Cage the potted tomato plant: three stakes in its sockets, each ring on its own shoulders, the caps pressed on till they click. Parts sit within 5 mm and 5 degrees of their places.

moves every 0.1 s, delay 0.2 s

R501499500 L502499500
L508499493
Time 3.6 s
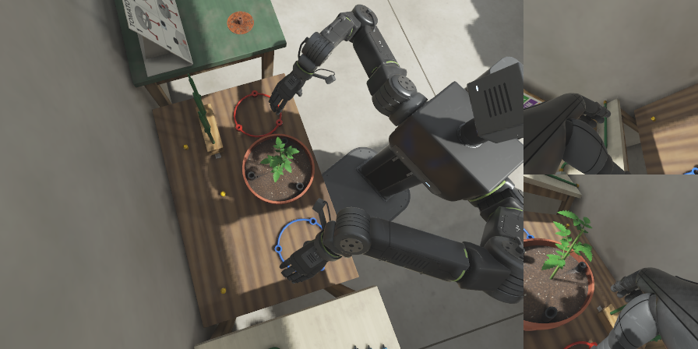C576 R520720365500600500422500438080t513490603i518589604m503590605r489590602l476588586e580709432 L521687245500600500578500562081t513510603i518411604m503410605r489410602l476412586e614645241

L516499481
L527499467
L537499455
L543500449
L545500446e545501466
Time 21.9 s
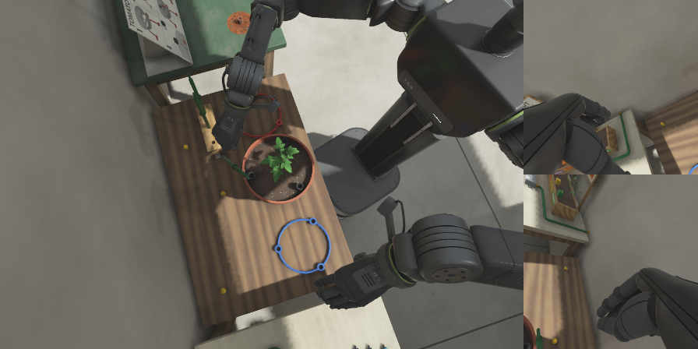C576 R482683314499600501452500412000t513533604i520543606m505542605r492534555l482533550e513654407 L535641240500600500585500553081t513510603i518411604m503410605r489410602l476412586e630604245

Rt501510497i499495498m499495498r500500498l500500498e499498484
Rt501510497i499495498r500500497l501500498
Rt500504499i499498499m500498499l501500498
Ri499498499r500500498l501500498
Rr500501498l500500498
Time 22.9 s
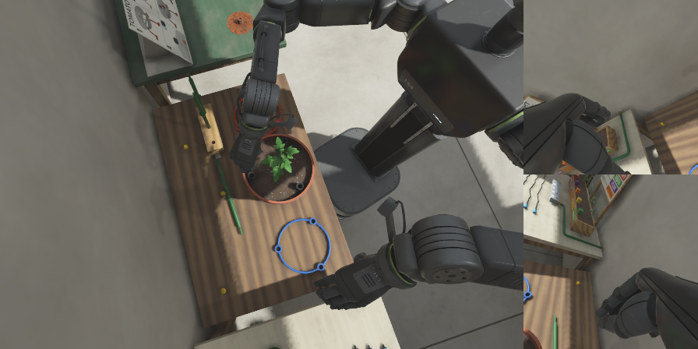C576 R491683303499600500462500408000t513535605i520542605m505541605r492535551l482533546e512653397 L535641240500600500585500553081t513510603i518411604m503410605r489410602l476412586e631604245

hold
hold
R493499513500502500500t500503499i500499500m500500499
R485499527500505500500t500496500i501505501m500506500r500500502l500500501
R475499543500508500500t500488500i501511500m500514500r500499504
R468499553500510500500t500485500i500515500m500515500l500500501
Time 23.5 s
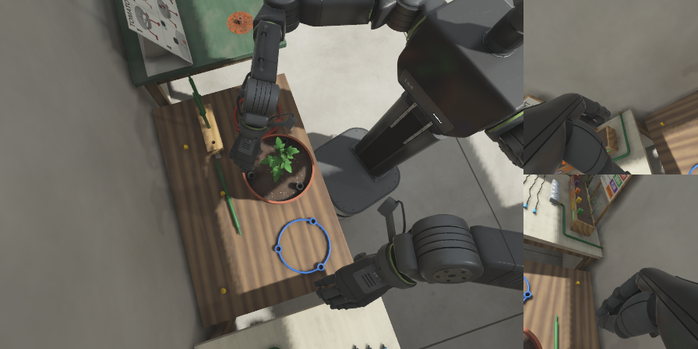C576 R490683303499600500461500408000t513535604i520542605m505542605r492535551l482533546e512653398 L535641240500600500585500553081t513510603i518411604m503410605r489410602l476412586e631604245

R464499558500511500500t500489500i500513500m500511500l500500501
R463500560500512500500i499508499l500500501
R463500560500512500500r500500501l500500501e510496539
R464499560500512500500l500500502
R464499560500512500500
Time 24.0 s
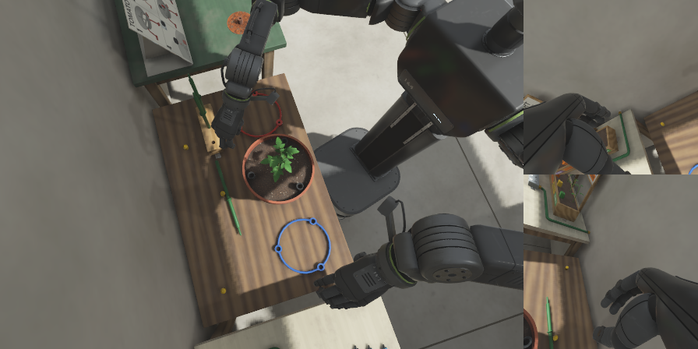C576 R478683323500600500450500414024t513521604i520558606m505558605r492534555l482533548e514654413 L535641240500600500585500553081t513510603i518411604m503410605r489410602l476412586e631604245

R465499559500512500500
R469499552500511500500
R474499542501509500500
R484500527
hold
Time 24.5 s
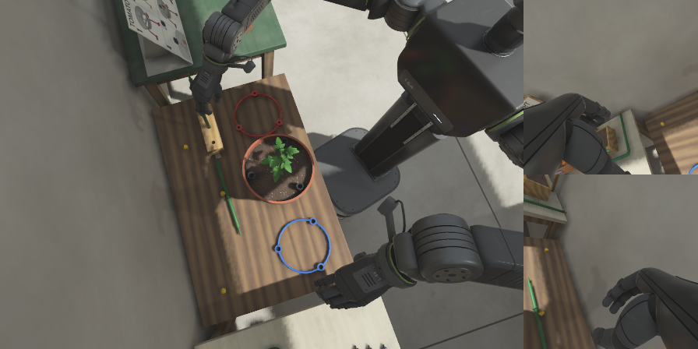C576 R463683347500600499436499423026t513520604i520559605m505558605r492534556l482533550e518653426 L535641240500600500585500553081t513510603i518411604m503410605r489410602l476412586e631604245

hold
R501499501500500500500
hold
hold
hold
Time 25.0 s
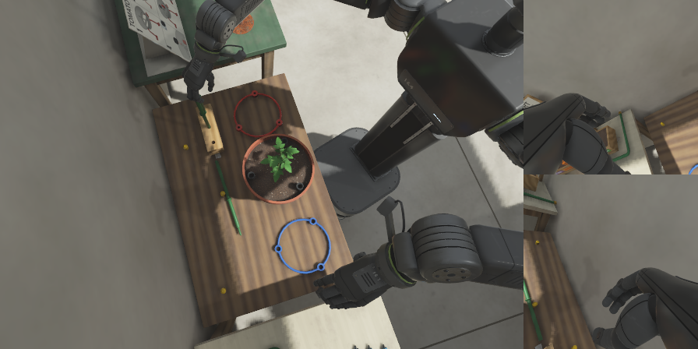C576 R459683354500600500432500426026t513520604i520559605m505558605r492534556l482533550e519653429 L535641240500600500585500553081t513510603i518411604m503410605r489410602l476412586e630604245

B503502498
B510509490
B520518480
B531526471
B540532464
B546536458
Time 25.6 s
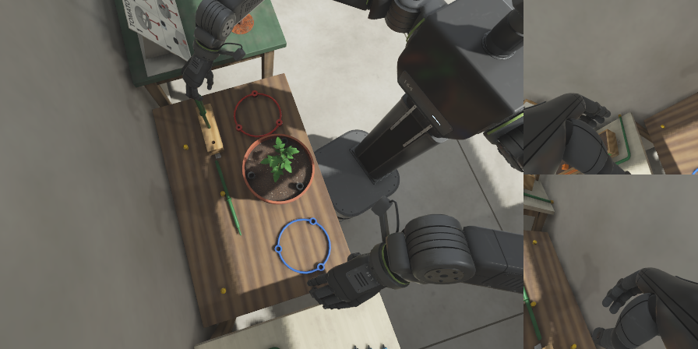C576 R457683355500600499430500428026t513520604i520559605m505558605r492534556l482533550e520653426 L530640239500600499586500551081t513510603i518411604m503410605r489410602l476412586e625604240

B548538455
B547538456
B543535459
B537530465
B528524473
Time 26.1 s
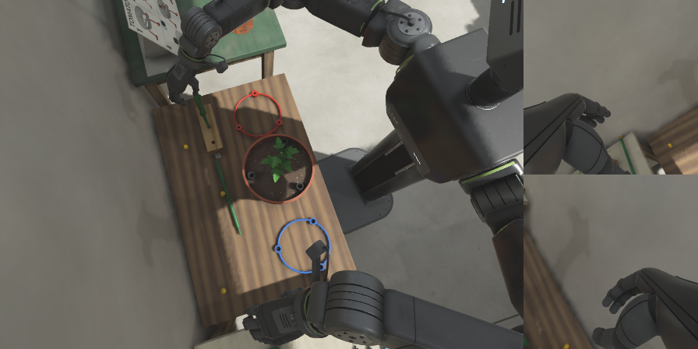C576 R447683351500600500420500440026t513520604i520559605m505558605r492534556l482533550e520653414 L501641225500600500593500537081t513510603i518411604m503410605r489410602l476412586e596604214

B518515483
hold
hold
hold
hold
